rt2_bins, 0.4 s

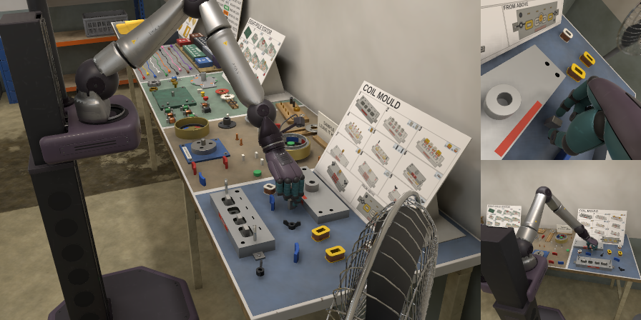R 485 -357 30, 0 0 -100, 20 -98 0, 10, tips 15 29 124, 15 65 126, 6 43 74, -10 40 66, -21 39 59. Base. Camera 46 -1335 706, 26 85 -46, 95 -32 -4

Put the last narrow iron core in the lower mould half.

0 128 128 128 128 128 128 255 128 134 128 129 121 128 128 128 128 128 128 128 128 128 128 128 128 128
